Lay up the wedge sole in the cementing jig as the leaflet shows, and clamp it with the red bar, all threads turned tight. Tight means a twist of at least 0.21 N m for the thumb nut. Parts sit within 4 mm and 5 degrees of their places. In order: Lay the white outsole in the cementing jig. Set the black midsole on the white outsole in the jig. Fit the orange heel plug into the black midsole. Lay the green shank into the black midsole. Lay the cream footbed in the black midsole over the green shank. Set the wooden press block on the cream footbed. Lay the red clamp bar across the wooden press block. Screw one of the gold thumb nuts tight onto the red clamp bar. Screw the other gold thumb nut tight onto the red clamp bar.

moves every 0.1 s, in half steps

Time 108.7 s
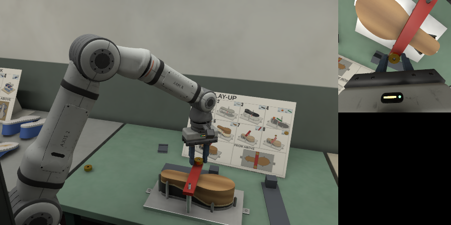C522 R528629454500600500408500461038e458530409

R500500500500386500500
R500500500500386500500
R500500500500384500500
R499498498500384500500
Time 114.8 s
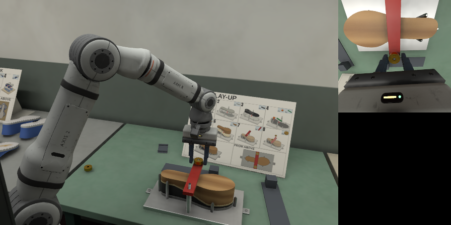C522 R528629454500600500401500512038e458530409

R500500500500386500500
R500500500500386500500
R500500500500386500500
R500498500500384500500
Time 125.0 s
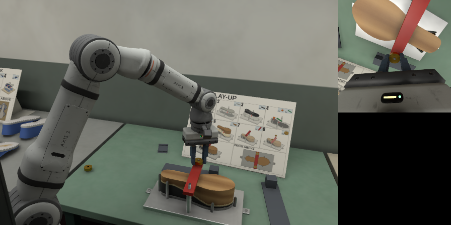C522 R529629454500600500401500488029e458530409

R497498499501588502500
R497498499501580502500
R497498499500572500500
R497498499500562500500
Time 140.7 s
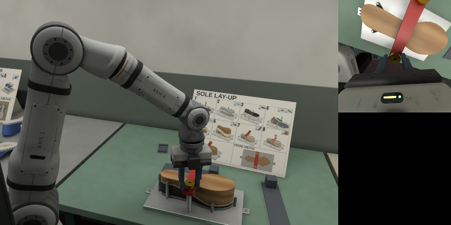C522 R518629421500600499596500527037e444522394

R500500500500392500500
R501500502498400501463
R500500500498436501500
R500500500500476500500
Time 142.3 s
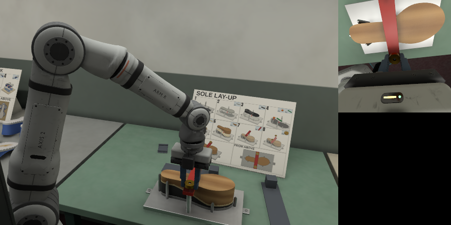C522 R518629421499600499591500459029e445522394

R497498499499608498500
R497498499499606498500
R497498499499606498500
R497498499499606498500
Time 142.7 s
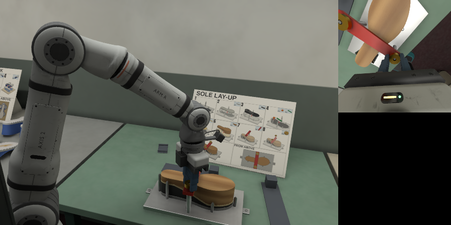C522 R519629421499600500535500406029e445522394

R497498499499606498500
R496498500499606498500
R496498500499606498500
R496498500499606498500
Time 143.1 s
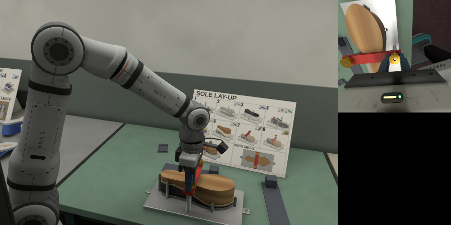C522 R519629421500600499460499408029e444522394

R496498500500608500500
R497498502500608500500
R497498502500606500500
R497498502500606500500
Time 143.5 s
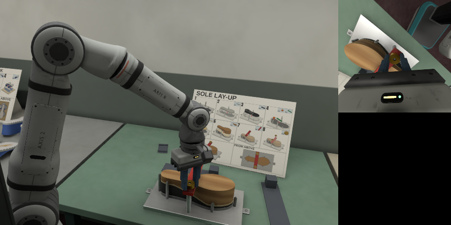C522 R518629421500600499407499463029e444522394

R497498502499606498500
R497498502499606498500
R497498502499606498500
R499498503499606498500
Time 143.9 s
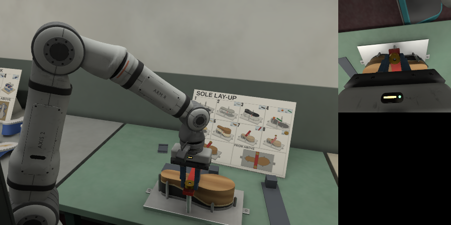C522 R518629421499600499408500539029e445522394

R499498503499606498500
R499496503499600498500
R499496503499564498500
R499496503499524498500
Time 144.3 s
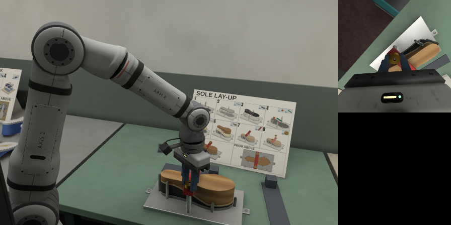C522 R518629421499600499444500583029e445522394

hold
hold
R499496503499500498510
R499496503499492498509
R499496503499452498500
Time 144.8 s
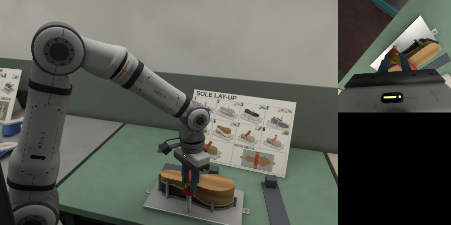C522 R518629421499600499443500582034e444522394

R500498500499410498500
R501500497500388500500
R500500500498386501500
R500500500498386501500
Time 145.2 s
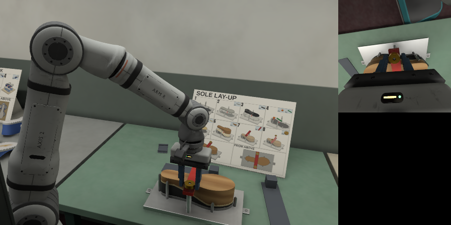C522 R518629421500600499403500523038e444522394

R500500500501386502500
R500500500501386502500
R500500500500386500500
R500500500498384501500
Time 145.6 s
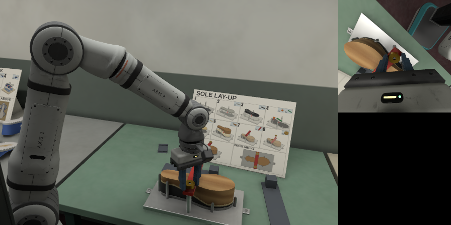C522 R518629421500600499418500443038e444522394

R500500500498384501500
R500500500499386503500
R500500500501386502500
R500500500501386502500
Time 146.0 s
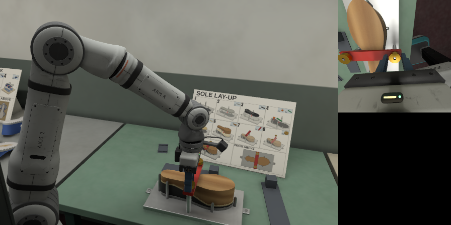C522 R518629421500600499487499401038e444522394

R500500500500386500500
R500500500500386500500
R500500500498386501500
R500498500498386501500
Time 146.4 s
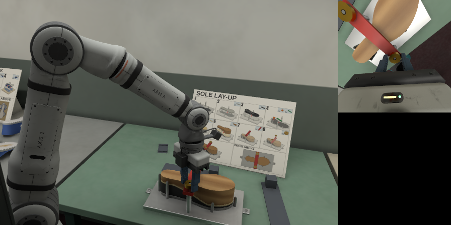C522 R518629421500600499565499424038e444522394

R500498500500386500500
R500500500500386500500
R500500500498384501500
R500500500499384503500
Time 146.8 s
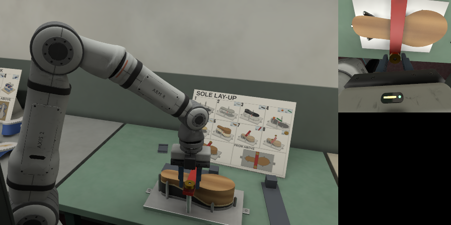C522 R518629421500600499600500498038e444522394

R500500500501386502500
R500500500500386500500
R500500500500386500500
R500500500500386500500
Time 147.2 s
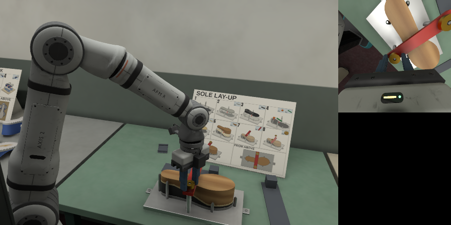C522 R518629421500600499569501573038e444522394

R500500500500394500462
R500498500500432500500
R500498500500474500500
hold
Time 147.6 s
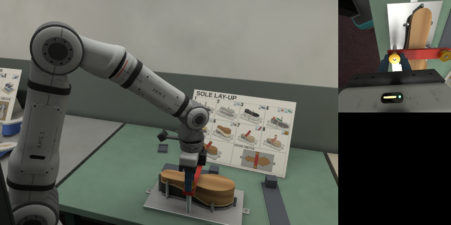C522 R518629421500600499524501597029e444522394

R500500500
hold
R500500500500508500500
R500500500500546500500
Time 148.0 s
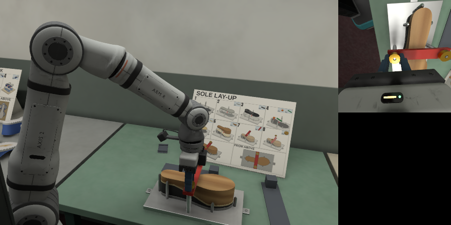C522 R518629421500600499526501597029e444522393

R500500500500588500500
R500500500500610500500
R500500500500614500500
R500500500500616500500
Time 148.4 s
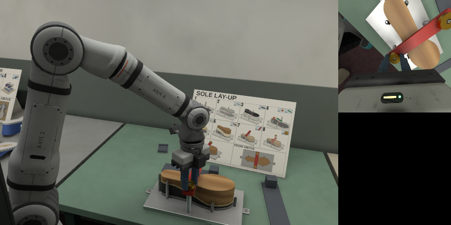C522 R518629421500600499583501555029e444522394

R499500498499616498500
R499500498499614498500
R499500498499614498500
R497500499499614498500
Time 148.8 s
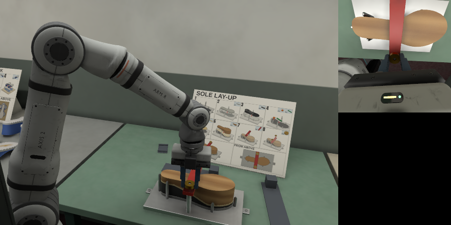C522 R518629421499600499597500475029e445522394

R497500499499614498500
R497500499499616498500
R497500499499616498500
R497500499499614498500
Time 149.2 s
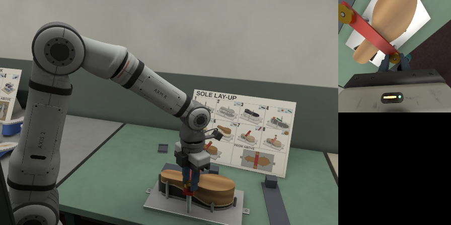C522 R519629421499600499546500411029e445522394

R497500499499614498500
R496500500499614498500
R496500500499614498500
R496500500499614498500
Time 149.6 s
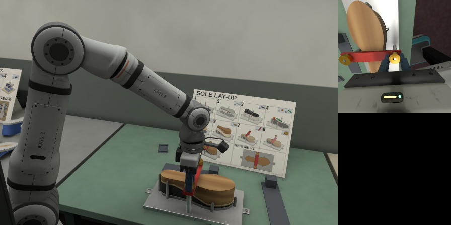C522 R519629421500600500465500406029e444522394

R496500500499616498500
R497500502499616498500
R497498502500614500500
R497498502500614500500
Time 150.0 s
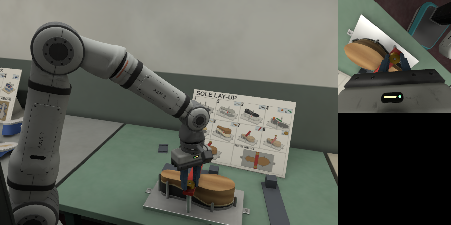C522 R518629421500600499407500464029e444522394

R497498502500614500500
R497498502499614498500
R498498501499614498500
R499498503499616498500
